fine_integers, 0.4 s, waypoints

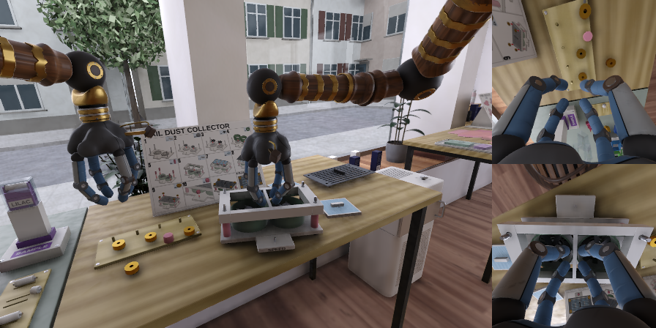R 483 -111 96, 0 -1 -100, 94 34 0, 30, tips 0 -25 178, 25 0 179, 0 25 179, -25 0 179. L 639 243 148, 0 0 -100, -87 -49 0, 40, tips 0 30 179, 30 0 179, 0 -30 179, -30 0 179. Base. Camera 8 219 378, 83 -47 -31, -51 -86 -6
48272,-11136,9613,17953,25719,-70,3033,0,-2489,17840,2480,17,17924,29,2504,17911,-2467,-36,17856,63879,24278,14764,27054,-15861,-9,3977,0,2960,17881,2998,23,17894,-17,-2977,17909,-2955,8,17910,0,0,0

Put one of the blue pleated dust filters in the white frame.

47389,-15501,13155,17960,25719,-78,3393,0,-2689,17940,2767,19,17927,29,2704,17913,-2767,-35,17955,63848,24292,14751,27058,-15865,-12,3995,0,3013,17885,3011,23,17891,-17,-2987,17905,-3025,8,17912,7,2,-1
